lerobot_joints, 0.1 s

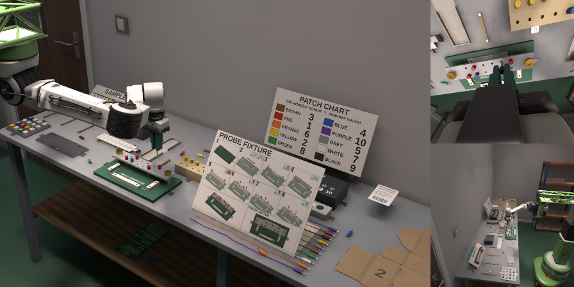R joints 80 83 -104 123 75 -82 45, 735 -198 138, 1 -1 -100, 0 -100 1, 11. Torso joints 472. Base. Camera -480 -1333 1079, 71 50 -49, 59 -81 3
{"j1.pos": 79.7, "j2.pos": 82.5, "j3.pos": -104.3, "j4.pos": 122.6, "j5.pos": 75.3, "j6.pos": -82.1, "j7.pos": 44.6, "grip.pos": 12, "t1.pos": 472.1, "forward.pos": 0.0, "left.pos": 0.0, "turn_left.pos": 0.0}

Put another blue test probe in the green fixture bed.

{"j1.pos": 79.6, "j2.pos": 81.3, "j3.pos": -106.2, "j4.pos": 127.0, "j5.pos": 73.0, "j6.pos": -82.5, "j7.pos": 49.5, "grip.pos": 0, "t1.pos": 471.8, "forward.pos": 0.0, "left.pos": 0.0, "turn_left.pos": 0.0}
